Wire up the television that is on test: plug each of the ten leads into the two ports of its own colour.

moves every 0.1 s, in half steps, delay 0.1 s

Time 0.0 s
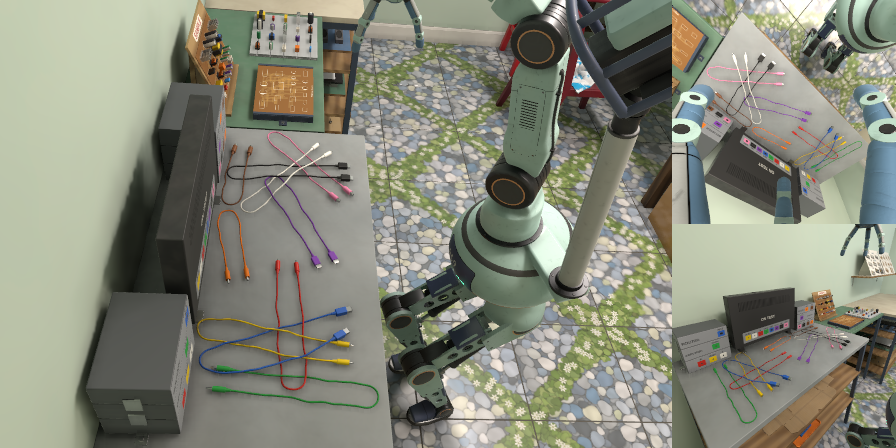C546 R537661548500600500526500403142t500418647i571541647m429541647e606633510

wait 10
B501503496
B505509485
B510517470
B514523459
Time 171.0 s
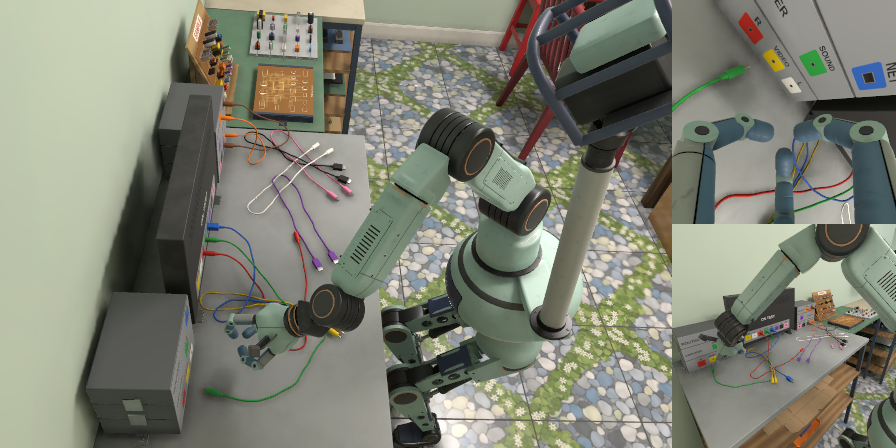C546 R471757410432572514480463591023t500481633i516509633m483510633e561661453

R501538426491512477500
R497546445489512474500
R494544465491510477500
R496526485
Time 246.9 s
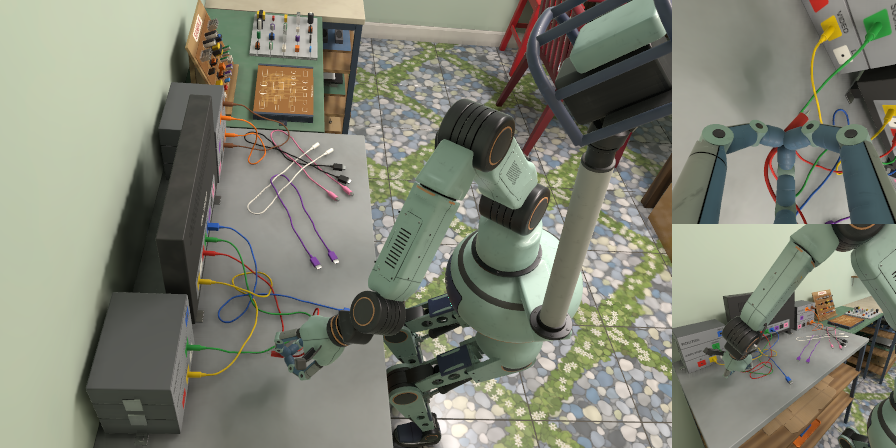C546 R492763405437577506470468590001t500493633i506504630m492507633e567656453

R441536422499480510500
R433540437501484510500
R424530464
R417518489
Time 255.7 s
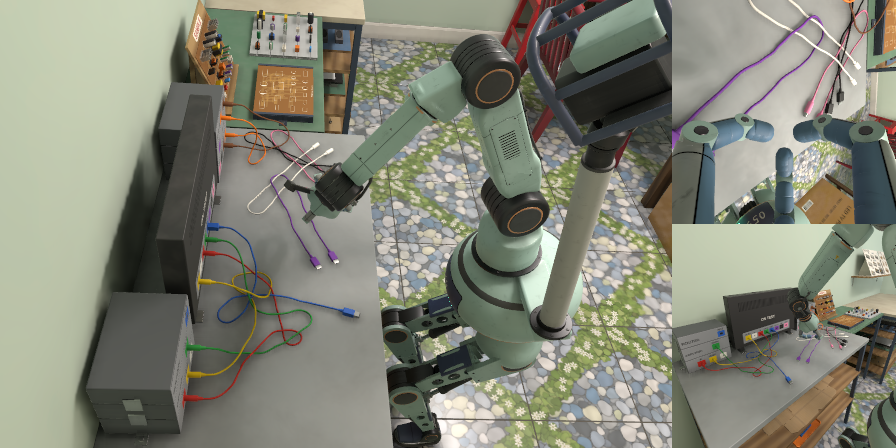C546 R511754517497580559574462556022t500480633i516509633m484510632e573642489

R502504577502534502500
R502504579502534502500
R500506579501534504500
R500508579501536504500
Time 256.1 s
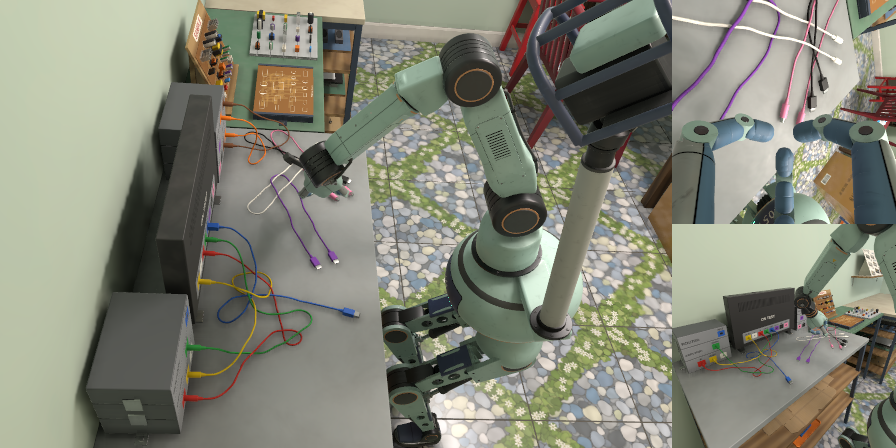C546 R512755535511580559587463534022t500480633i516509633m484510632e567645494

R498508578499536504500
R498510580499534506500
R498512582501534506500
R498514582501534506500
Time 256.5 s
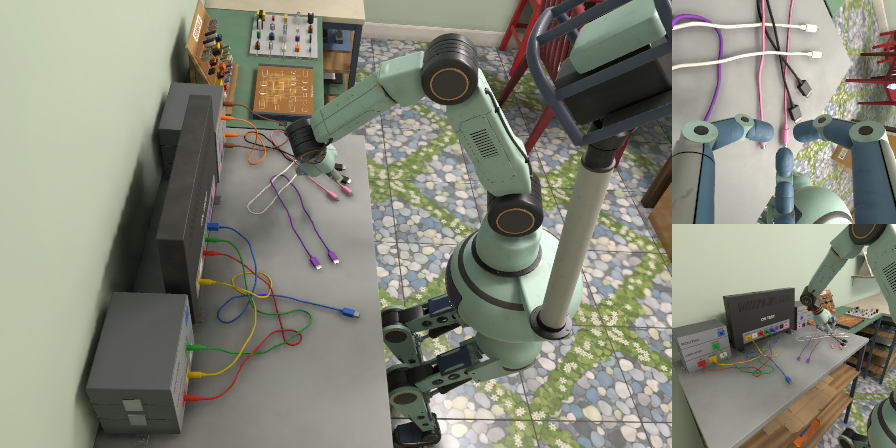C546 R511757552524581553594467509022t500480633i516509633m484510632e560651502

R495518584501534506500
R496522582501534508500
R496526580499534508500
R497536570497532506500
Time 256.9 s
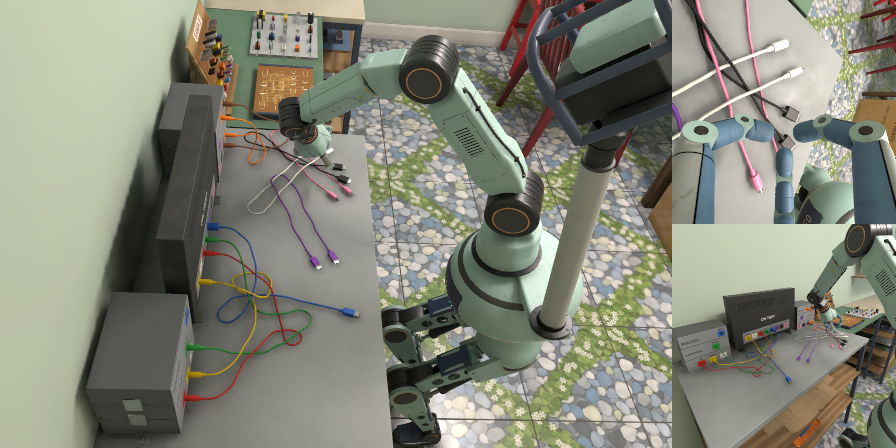C546 R511761568532583546595471487022t500480633i516509633m484510632e553659513

R497540556497528506500
R500526532498516504500
R501508510500504502500
hold
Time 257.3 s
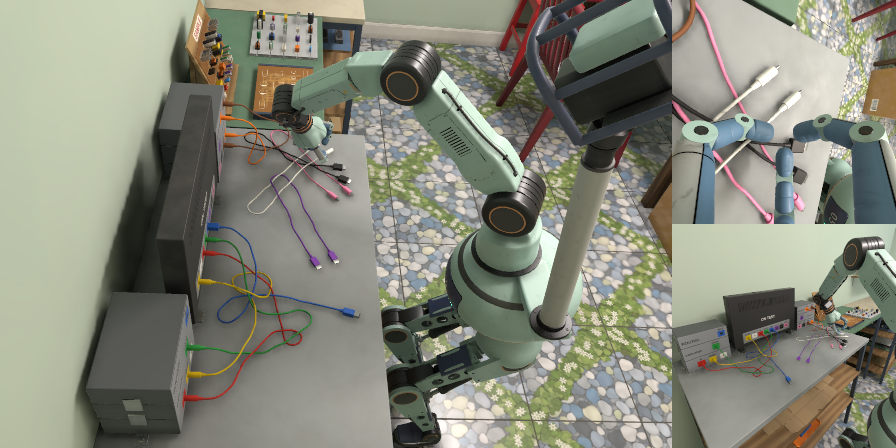C546 R510767578536585538592473472022t500480633i516509633m484510632e550665519

hold
R507512511500496500500
R515522524500492500500
R519526529500490500500
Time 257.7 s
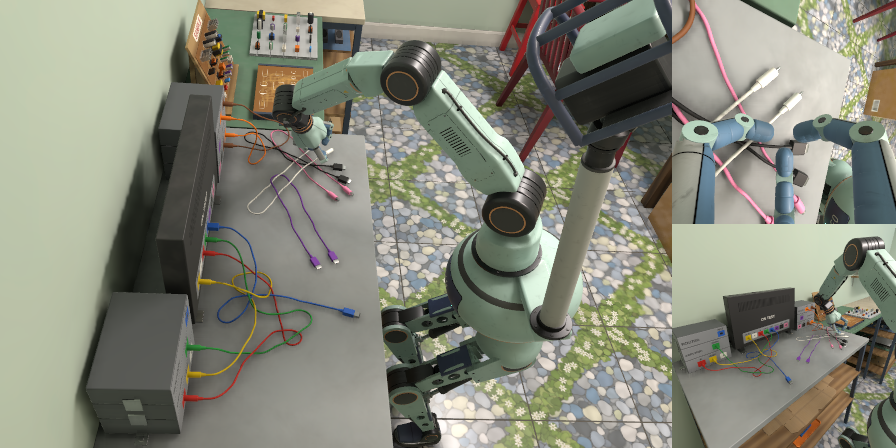C546 R511769580535585539593474474022t500480633i516509633m484510632e550666520

R519526527500490500500
R512526518
R505524509
R502520502
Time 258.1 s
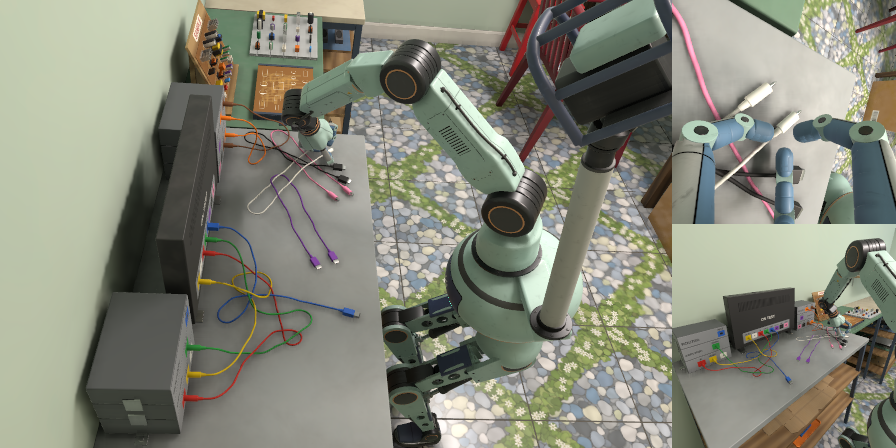C546 R514775585533585541594473478022t500480633i516509633m484510632e549667523

R500514500
hold
R500504500
hold
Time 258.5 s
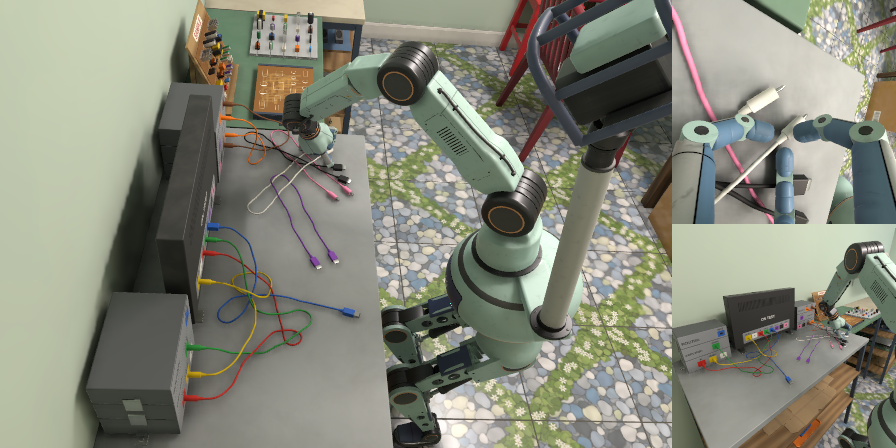C546 R514777585533585541594474478022t500481632i516509633m484510632e549668523

Rm499499501
Rt500505501i495497500m503497501
Rt500505501
Rt500505500m504497500
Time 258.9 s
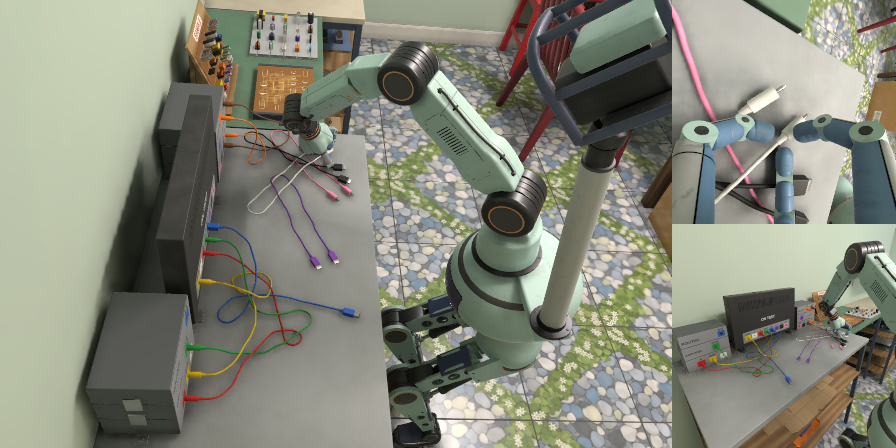C546 R514777585533585541594474478016t500484633i513508633m486508633e549668523

Rt500505500i495497500m505497500
Rt500505500i499500500m505497500
Rt500505500m505497500
Rt500505500m505497500
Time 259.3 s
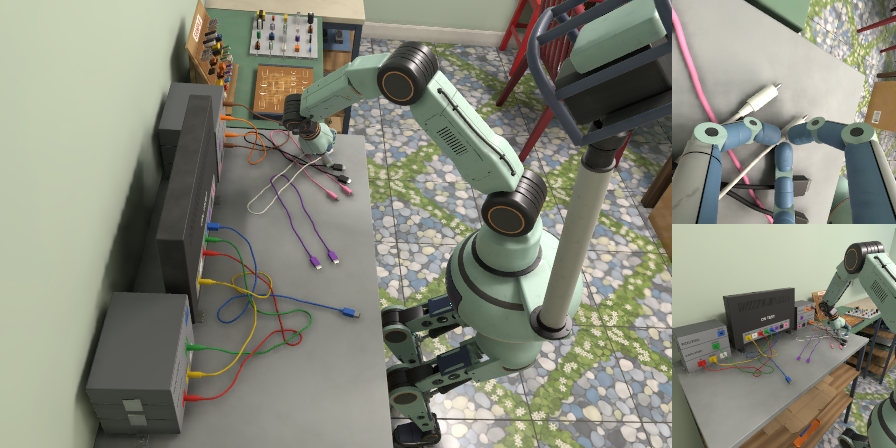C546 R515777585533585541594474478007t500489633i511507633m490505633e549668523

Rt500501498i498498498m502499498
Rt500504497i494496497m505497496
Ri493496497m506496495
Ri495497499m505497497
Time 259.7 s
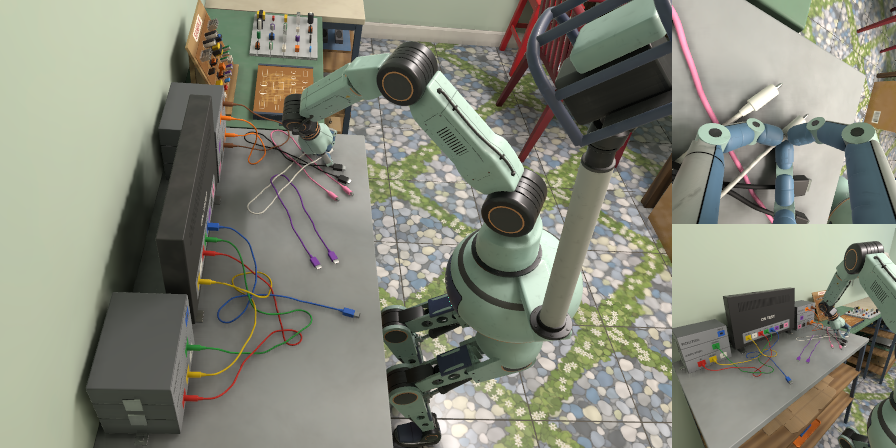C546 R514777585533585541594474478005t500490633i510506631m491506634e549668523

Rm505496496
R500500500
R500494500
R500486500
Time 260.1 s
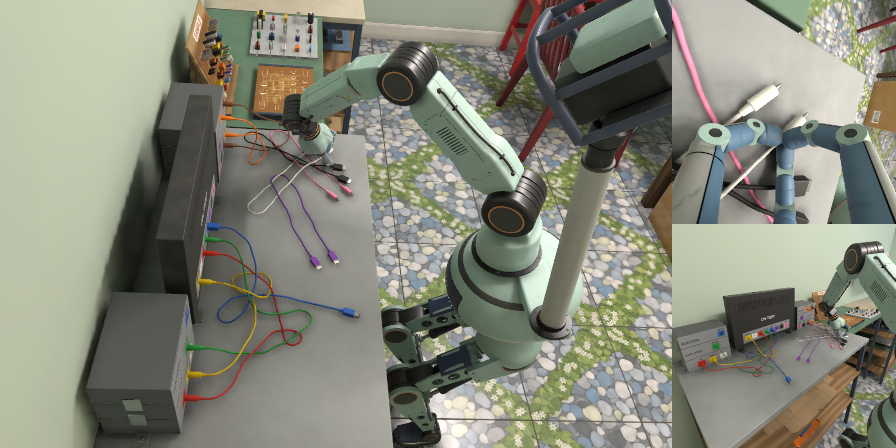C546 R514777585533585541594474478002t500490633i506503630m492506634e549668523

R500478500
R500474500
R500468500
R500464500
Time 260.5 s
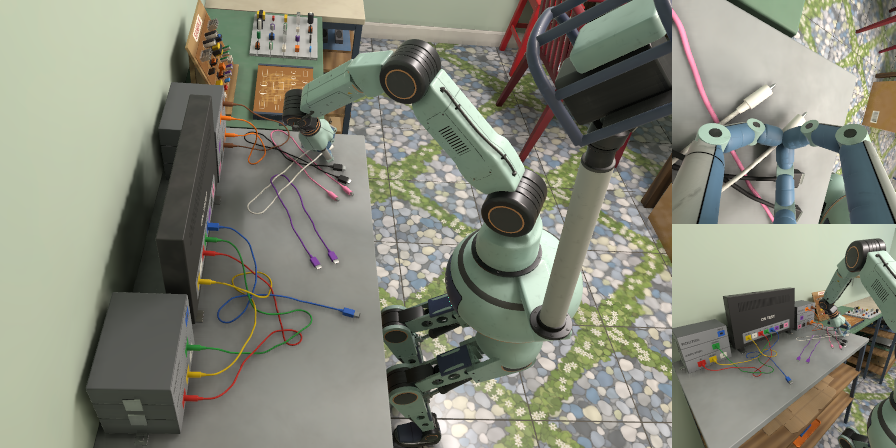C546 R515772585533585541594474478002t500490633i506503631m492506634e551665522

R500460500
R500460500
R500476500
hold
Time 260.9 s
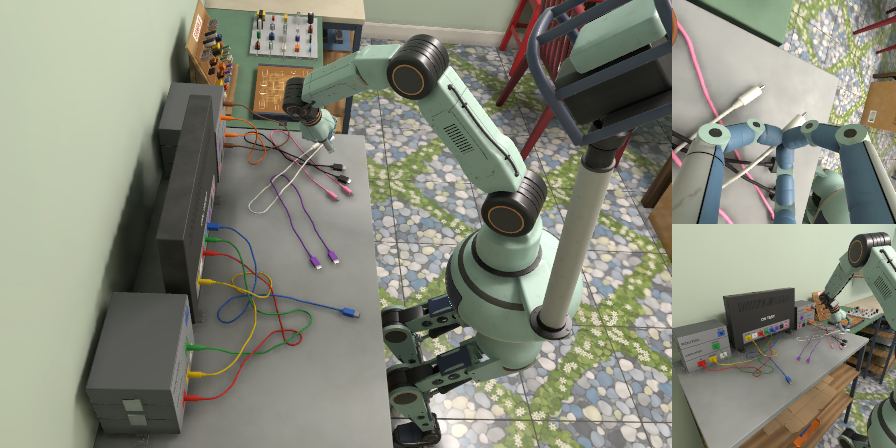C546 R515764585533585541594474479002t500490633i506503631m492506634e554662520

hold
hold
R494486485504486499500t500505496i497498498m507495494
R490472468508472497500t500507496i495497497m509494493
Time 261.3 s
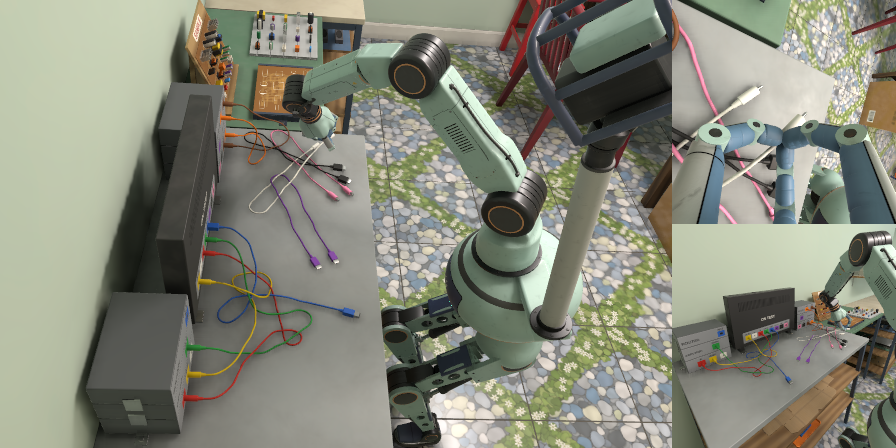C546 R514763584532584543595473482002t500490633i506503631m492506634e554660519

R485470456510466497500
R482478449508464497500m509493493
R481484445504464497500
R479488443504466499500
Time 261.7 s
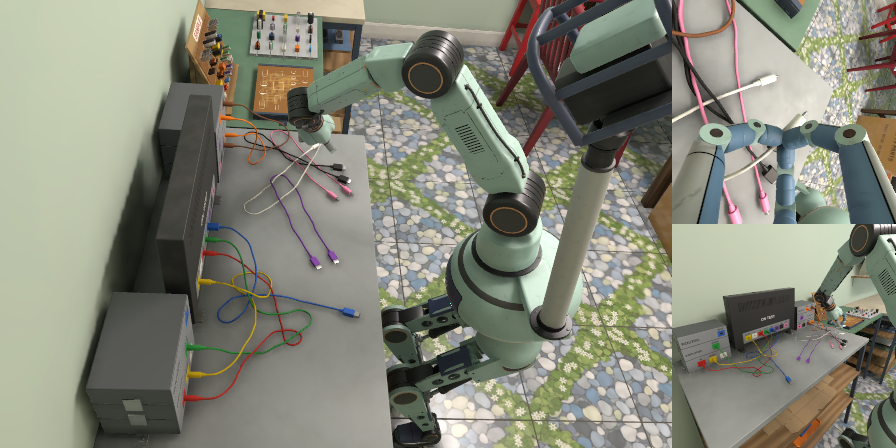C546 R510757573520580556596472506001t500491633i505503631m492506634e559653510

R479490441504466499500t500508495i495497496m510492492
R480490439502466498500
R478490439502464498500
R480492439502464498500i494497496
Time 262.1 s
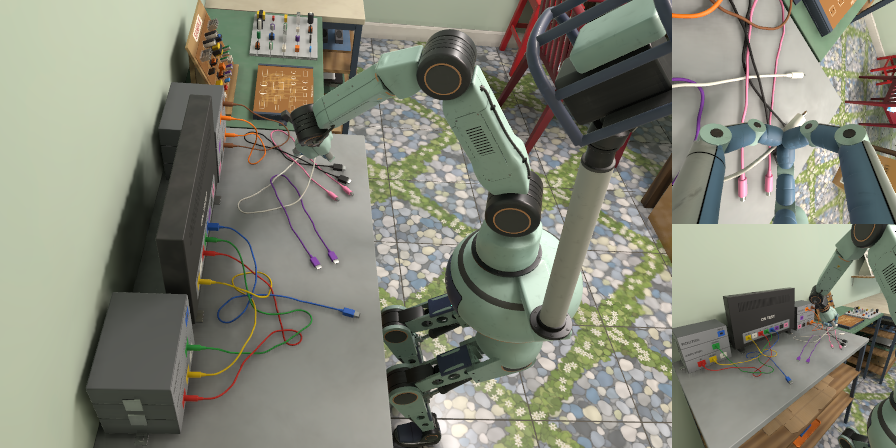C546 R505755560505578562590470530001t500491634i505503631m492507634e564648502

R478494437502464498500t500509494i493496495m511492491
R478494437502466500500t500508495i494497496m510492492
R478494437502466500500t500509494i493496495m511491491
R478494437500464500500t500509493i492495494m512491489
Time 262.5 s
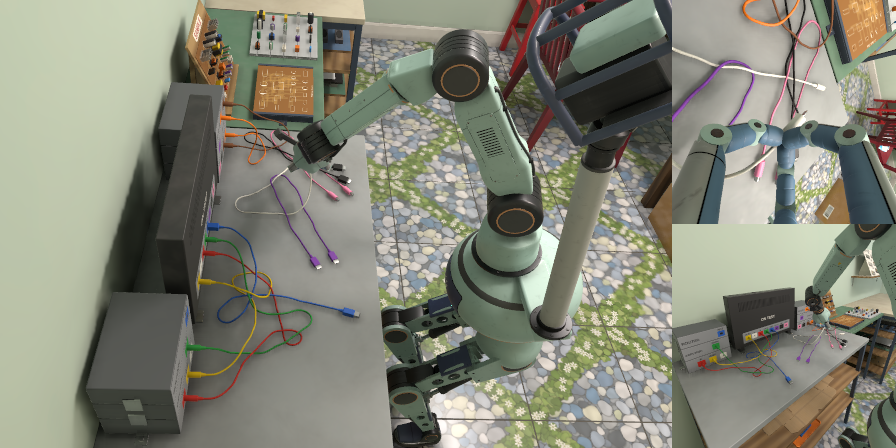C546 R500753546488577563579469553001t500491634i505503631m493507634e568645496

R476494434500464502500t500510493m513490489
R476494434500466502500
R474496432500464502500t500509494i493496495m511491491
R474498432500464502500t500510493i492495494m512490489
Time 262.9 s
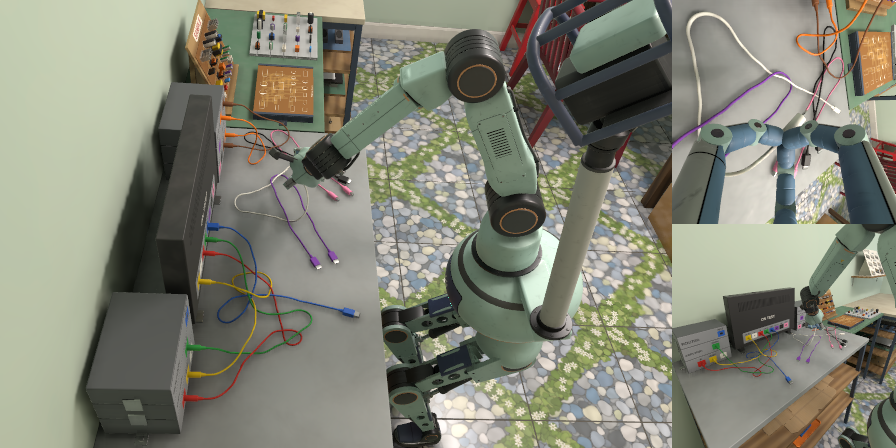C546 R494752530471576558562469572000t500491634i505503631m493507634e573642493

R474496432500466502500m513490489
R474496432500464502500
R473498430500464502500t500509493m511491490
R473498430500464502500t500508494i494496495m510492491
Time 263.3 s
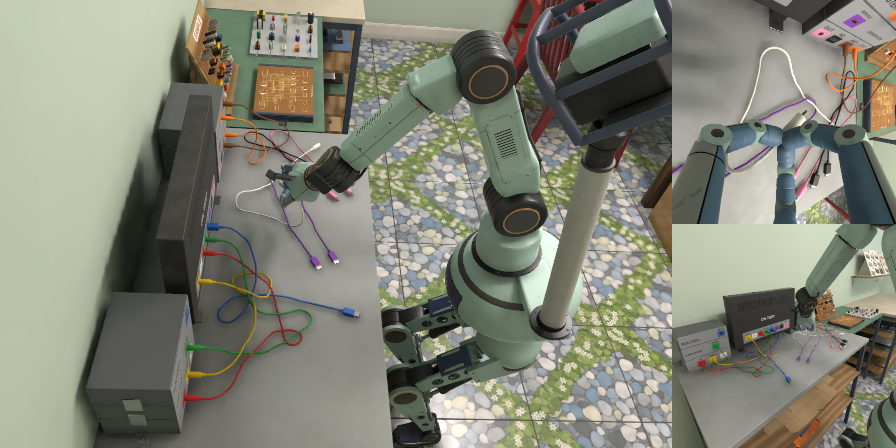C546 R488751515455576548540469586000t500491634i505503631m493507635e575641490

R471498428500464502500i494497496
R469498426500464502500
R467500425500464502500
R467502425498464502500i493496495m511491491
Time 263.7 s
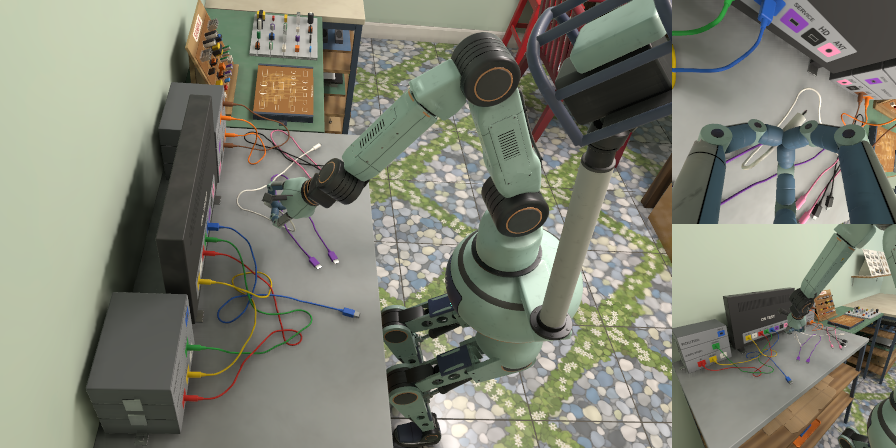C546 R480751496442575532513469594000t500491634i505503631m493507635e575641488

R465502425498464502500i494496495
R463504423499464504500t500509494i493496495m511491490
R459506422501464504500t500510493i492495494m512490489
R458510422502464502500i491495493m513490488
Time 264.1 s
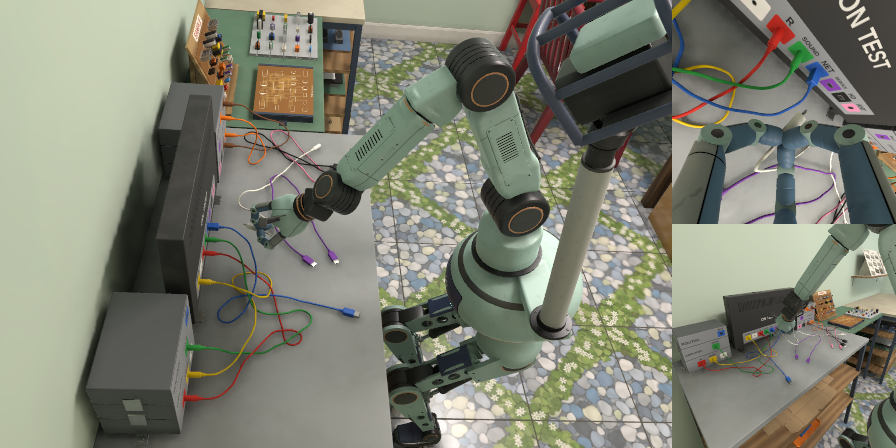C546 R473752480434573518491468594000t500491634i505503631m493507635e571643485

R453514425500464502500
R448520431502464500500
R446530447502470500500
R448534463502476500500
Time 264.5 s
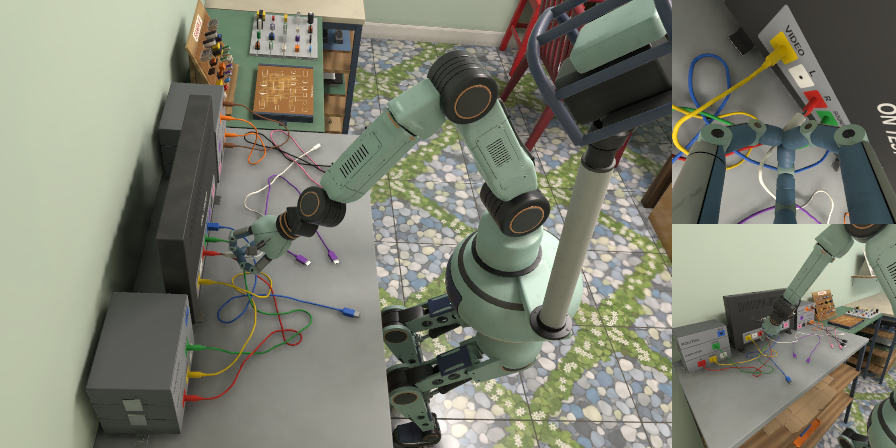C546 R462757465432573502468467589000t500491634i505503631m493507635e563649482

R468522482502486500500
hold
Rt500509494i493496495m511491490
R500498502t500508495i494497496m510492492
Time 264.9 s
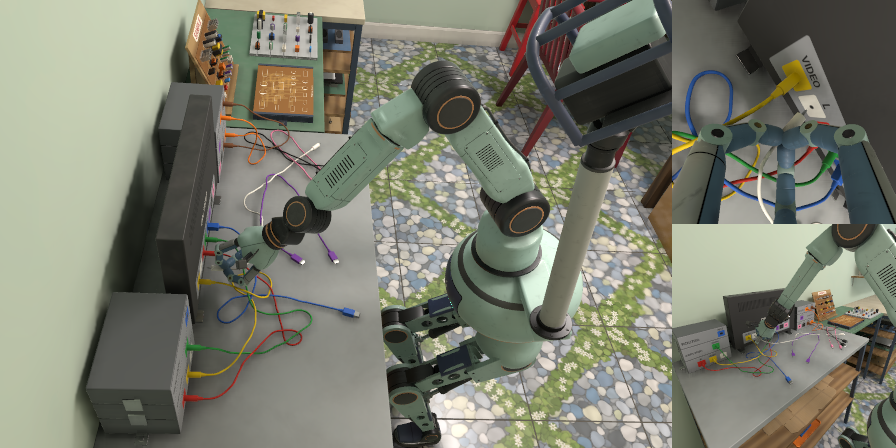C546 R459759462432573499462466586000t500491634i505503631m493507635e559652481

hold
hold
R500500500t500508494
R496500499500502500500
R488500498500506498500
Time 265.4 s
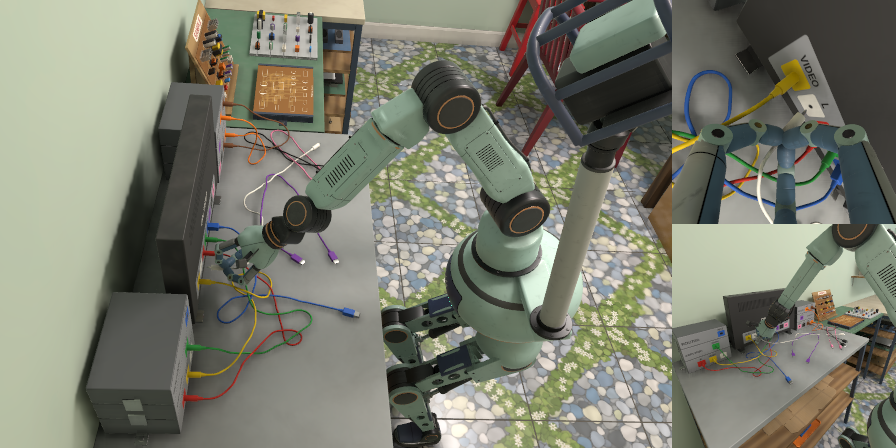C546 R458759463432573499462466586000t500492634i505503631m493507635e559652481

R484502500498506498500
R490506503
R493506505500502500500
R493506505
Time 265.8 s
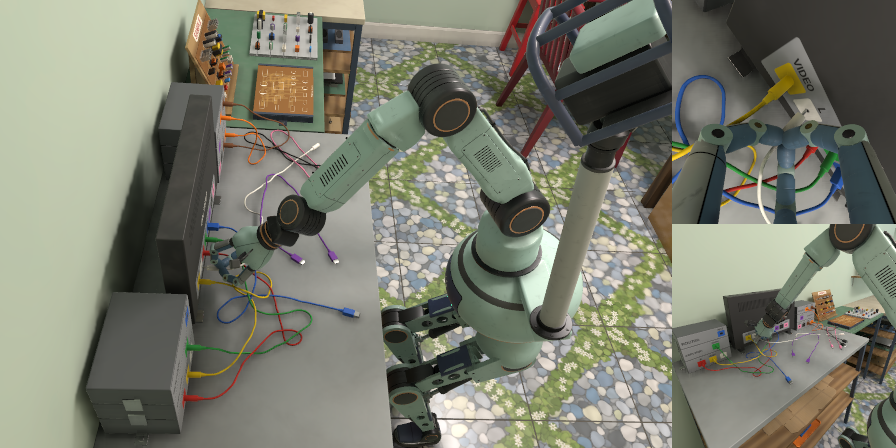C546 R455760463432574501465467588000t500492634i505503631m493507635e557654480

R494504503
R494502501499500504500
R492496497501500506500
R491494495501500508500i493496495m511491491
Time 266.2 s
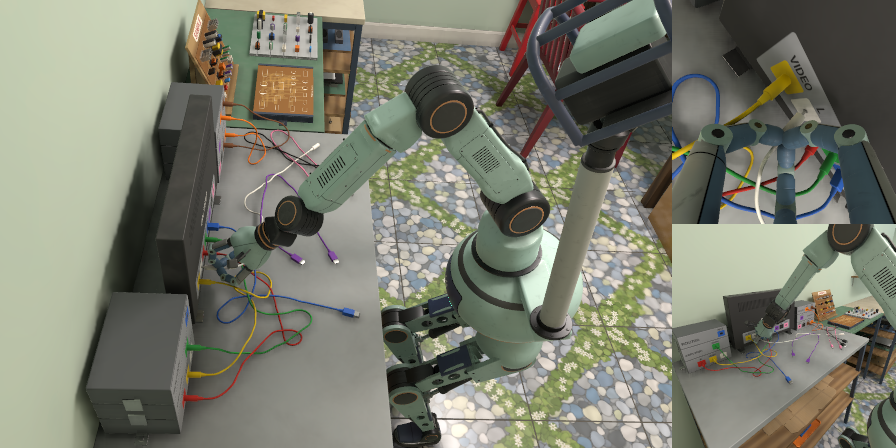C546 R454761463431572501466466588000t500492634i505503631m493507635e556655480

R491494495499500508500t500509493i492495494m512491490
Rt500510493m513490489
Rt500511492i491495493m514490488
hold
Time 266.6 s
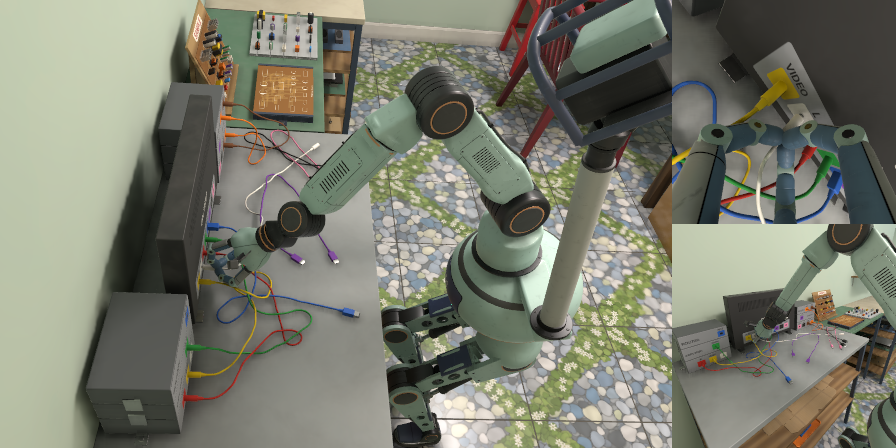C546 R454760463429570501467465588000t500491634i505503631m492506635e556655480

hold
R492498501501500506500t500514489i487492488m518488483
R488498500502500512500t500515488i485491487m519487481
R480498499500500514500m520487481
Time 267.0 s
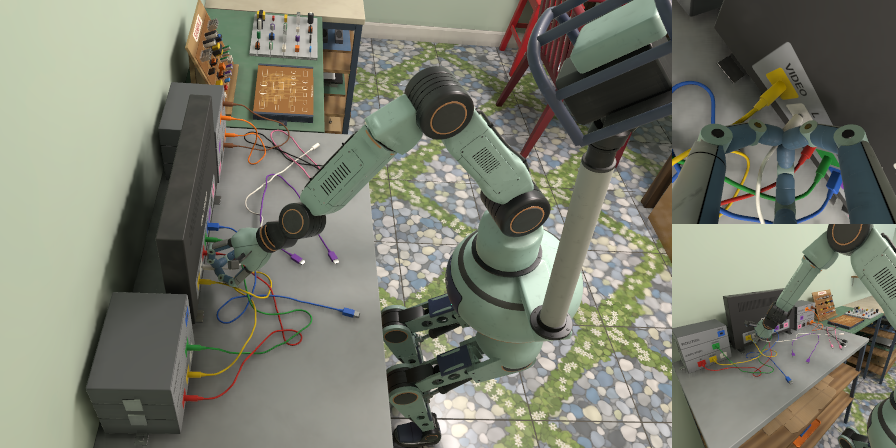C546 R453760463426567502468463587000t500491634i505503631m492506635e556655480

R476498499498500512500
R476498499i486491487
R470500498t500516488
hold
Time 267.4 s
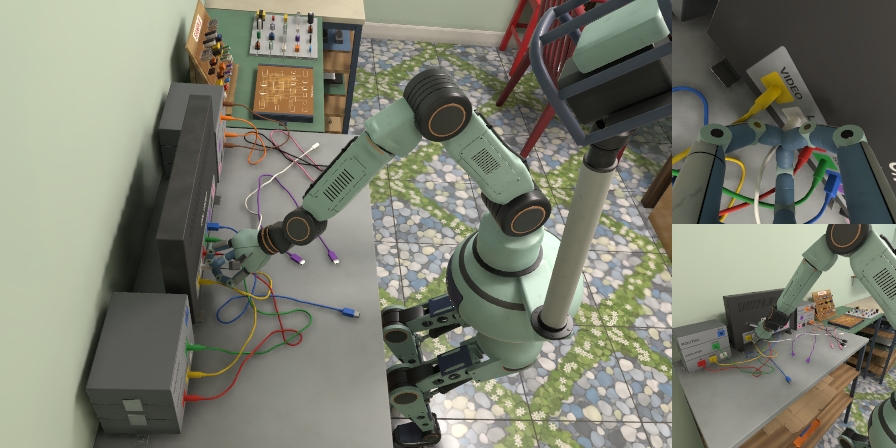C546 R452760463423564501470462588000t500491634i504503630m491506634e555656479

R472500498
hold
hold
R486500500t500513491i490494492m517489486
R496500499t500511493i493495495m514491490
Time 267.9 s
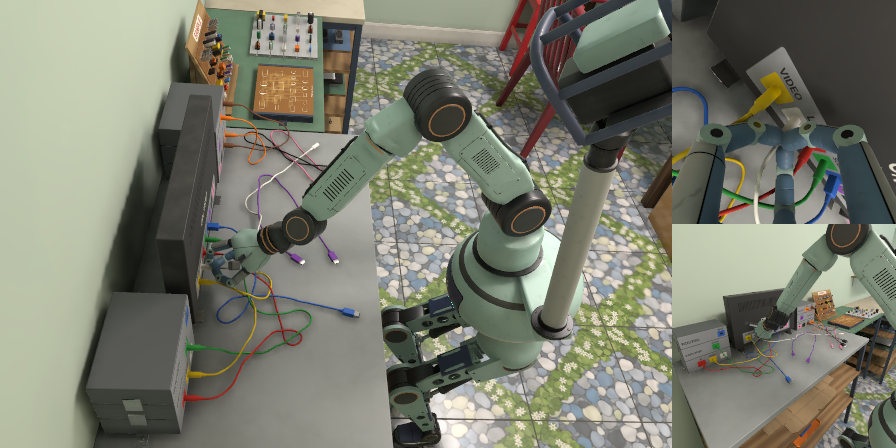C546 R452760463423564501470462588000t500491634i504503630m491506634e555656479

R502500498t500509494i495497496m512492491
R504500499t500508495i496497497m511493492
R504500499t500504496i499499498m506495494
R506500501t500496498i506503501m498499497
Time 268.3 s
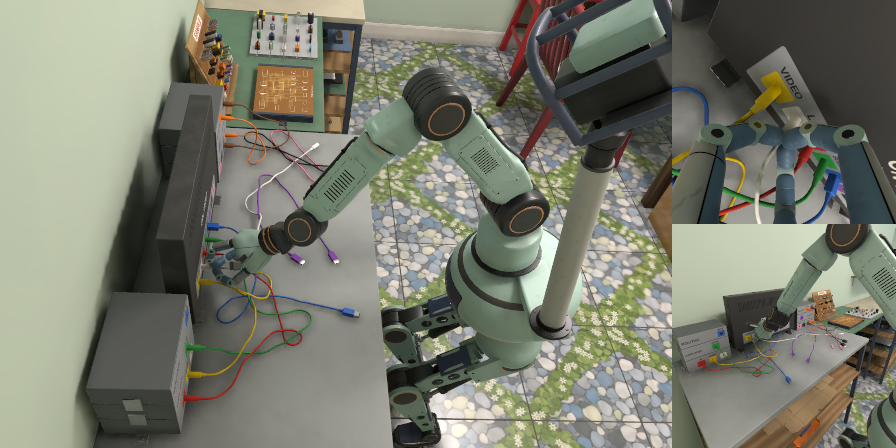C546 R453760463423563501470462588001t500491634i505503631m492507635e556655479

R508498501t500490499i511506501m492502498
R508498499t500489500m491503499
R506498499t500490500m492504500
R506498499t500493500m496502500
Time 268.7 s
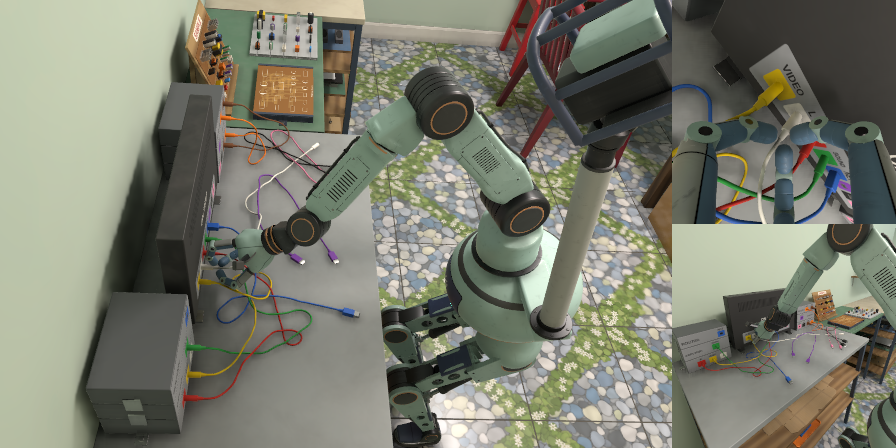C546 R454759463423563501470462588021t500481632i515509632m484509632e556654480

R510490499
R514482502502496498500
R523474507509486495500
R528468516515478492500t500501500
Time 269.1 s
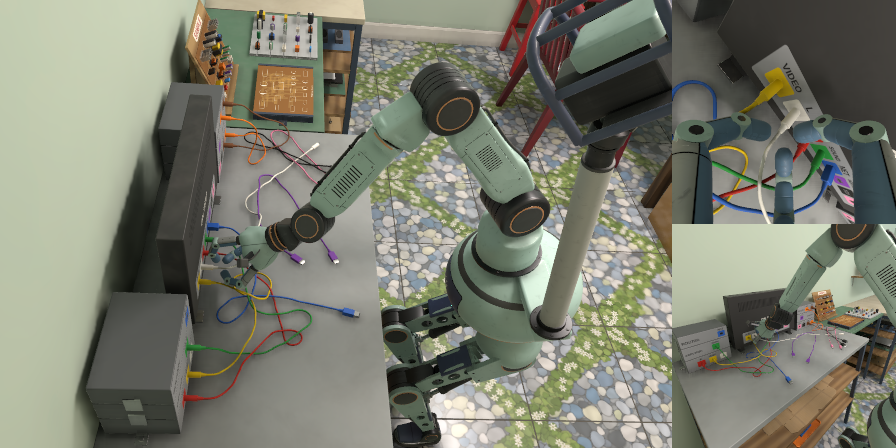C546 R458756463424565500466460585024t500477632i516509632m483510632e560651481

R529468524517474490500t500503500
R530478530520472488500
R530484536520472488500
R529488540520474488500t500501500
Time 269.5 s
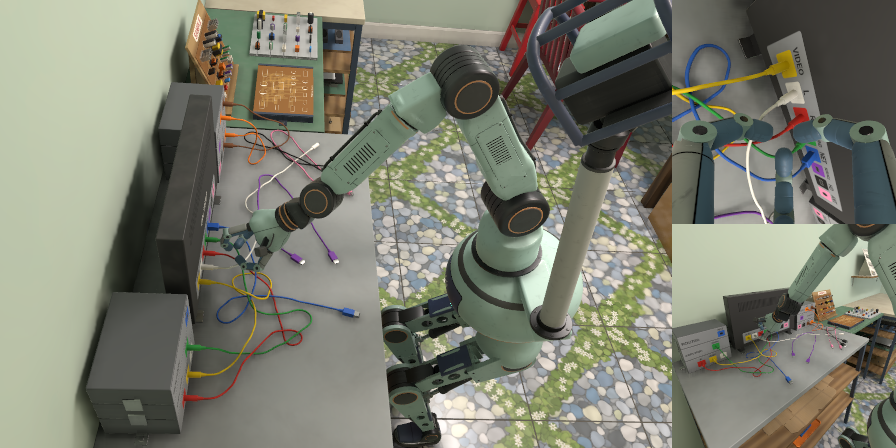C546 R464750469429571494446452569023t500480632i516509632m483510632e568645486

R527492544520474488500
R526494546520472486500
R528498548518472486500
R528500550518472486500
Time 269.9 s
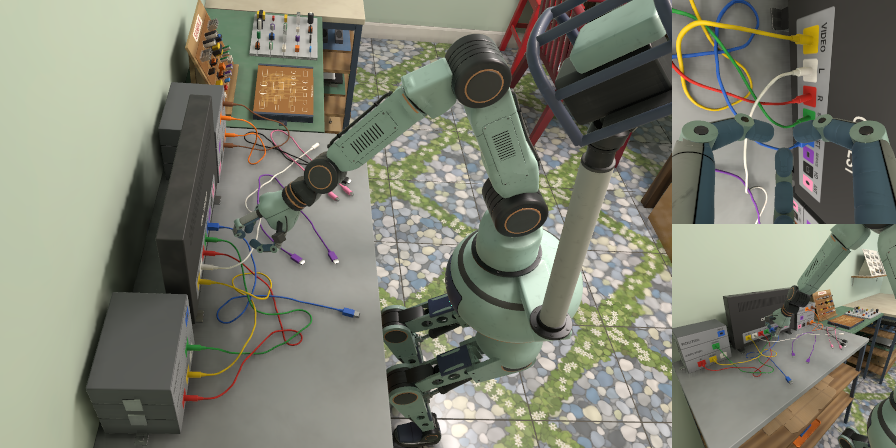C546 R471749479438578491429449548022t500481632i516509632m483510632e573642490

R528502550518472488500
R528504550516472488500
R528504552516472486500
R528502552516470486500
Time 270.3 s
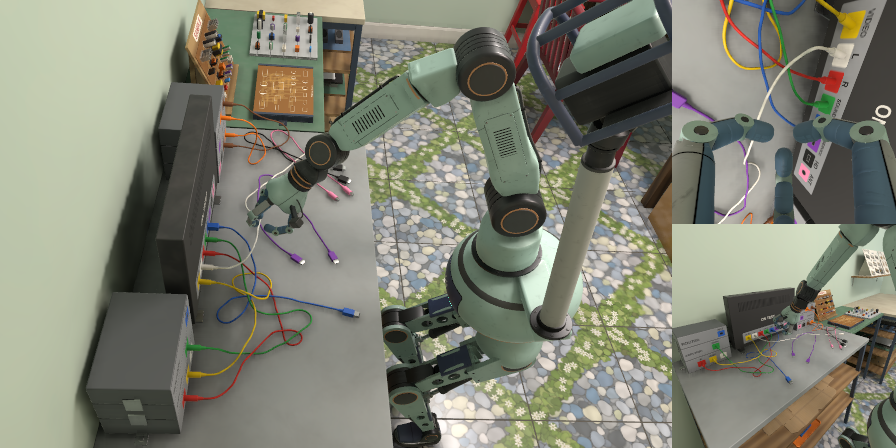C546 R477749490447584489416451525022t500481632i516509632m483510632e576641493

R526504552514470486500
R526504552514470486500
R526506552512470485500
R528506552512470485500
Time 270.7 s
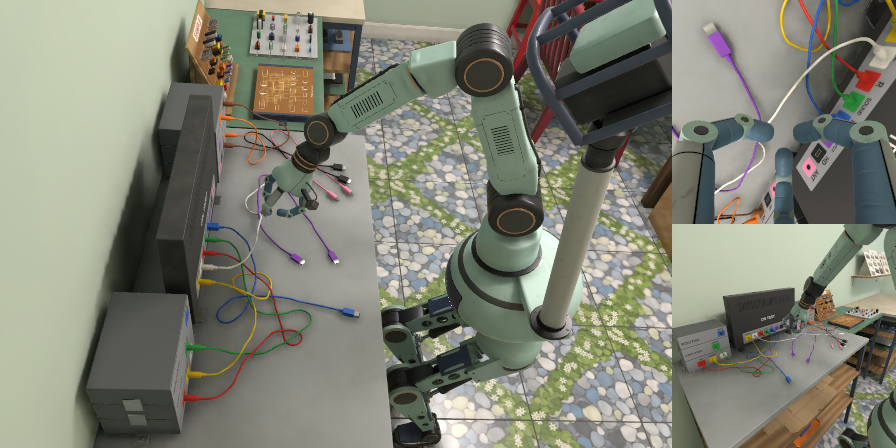C546 R483750501459590486409459499022t500481632i516509632m483510632e576641496

R526506552510470485500
R526508552508468485500
R525508554506468485500
R526508552506468487500
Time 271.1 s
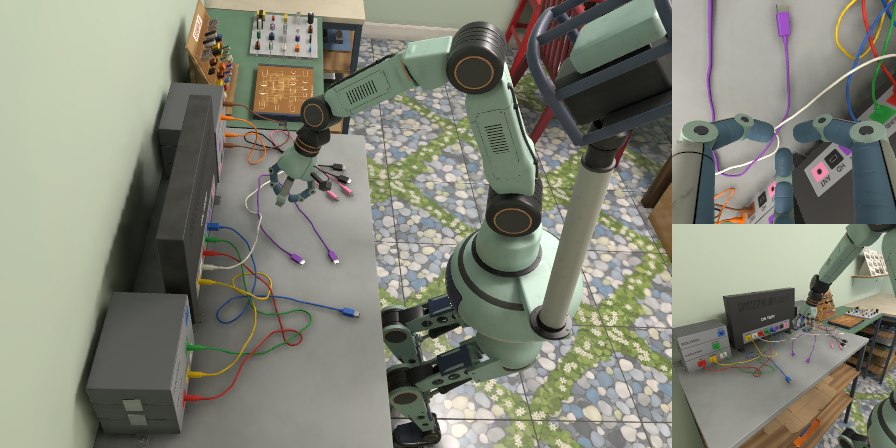C546 R489752513473595484408470474022t500481632i516509632m483510632e573643500

R526508550504468486500
R526508552502468486500
R526510552500468486500
R526512552498468486500
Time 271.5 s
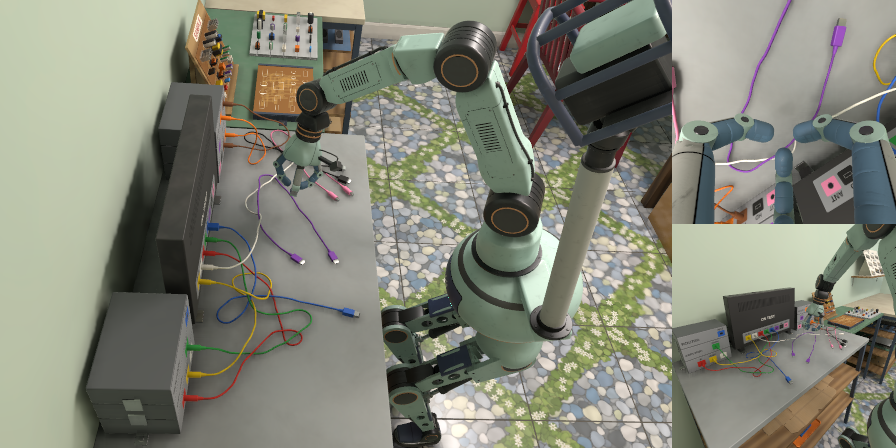C546 R496754526489597480416480449022t500481632i516509632m483510632e569646506

R524512549496468485500
R524512547496468485500
R522514545494468487500
R522514545491468489500
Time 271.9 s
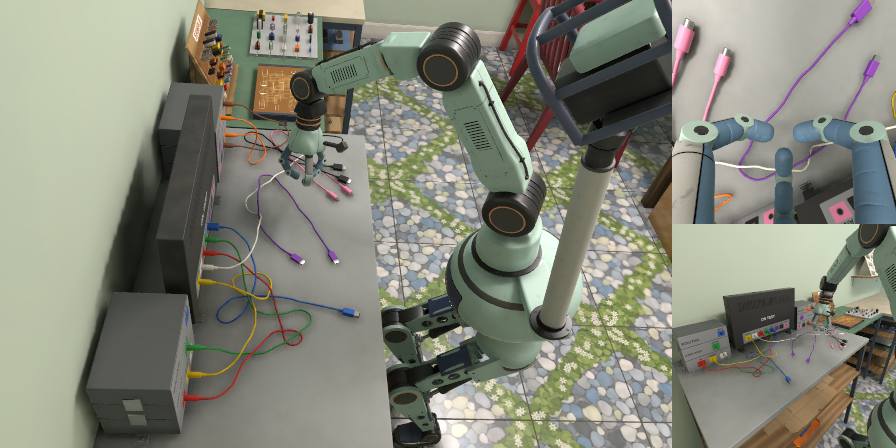C546 R501756535503597475428485433022t500481632i516509632m483510632e563651513

R523516543491468489500
R523516541489468489500
R521518537487468488500
R520520535487468488500
